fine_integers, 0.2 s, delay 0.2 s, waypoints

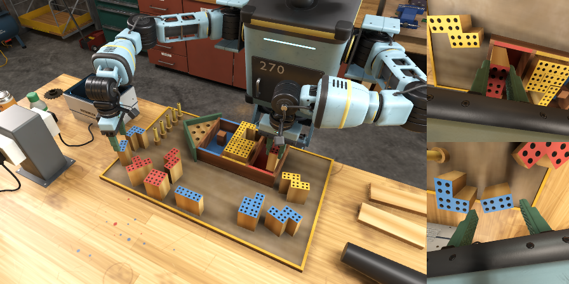R 559 -422 122, 0 0 -100, 91 42 0, 69. L 416 76 155, 0 -1 -100, 0 -100 1, 26. Base. Camera 1028 187 800, -63 -33 -71, -45 89 -2
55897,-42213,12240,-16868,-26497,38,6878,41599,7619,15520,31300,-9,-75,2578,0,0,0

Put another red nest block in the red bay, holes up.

55937,-42139,12217,-16854,-26538,50,6878,41581,7614,15567,31301,-9,-85,1513,46,57,-3
